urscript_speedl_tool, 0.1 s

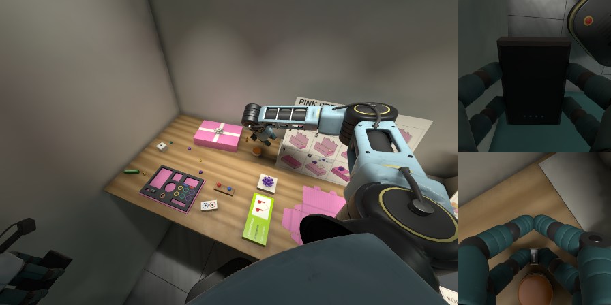R 181 502 524, 45 83 34, 60 0 -80, 0, tips 19 -7 131, 19 6 131, -19 10 132, -19 -11 132. L -423 437 15, 0 100 0, 96 0 -30, 51, tips 19 33 130, 19 -34 131, -19 -35 131, -19 33 131. Base. Head -29 49. Camera 566, 0 75 66, 100 0 0

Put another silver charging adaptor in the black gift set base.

speedl(in_tool([-0.197, -0.104, -0.160, 0.53, 0.00, -0.75]), a=5) # right
rq_move(255) # right
set_thumb([0.000, 0.000, 0.000]) # right
set_index([0.000, 0.000, 0.000]) # right
set_middle([0.000, 0.000, 0.000]) # right
set_ring([0.000, 0.000, 0.000]) # right
speedl(in_tool([0.000, 0.000, 0.000, 0.00, 0.00, 0.00]), a=5) # left
rq_move(172) # left
set_thumb([0.000, 0.000, 0.000]) # left
set_index([0.000, 0.000, 0.000]) # left
set_middle([0.000, 0.000, 0.000]) # left
set_ring([0.000, 0.000, 0.000]) # left
set_base([0.000, 0.000, 0.00])
set_head([0.00, 0.00])
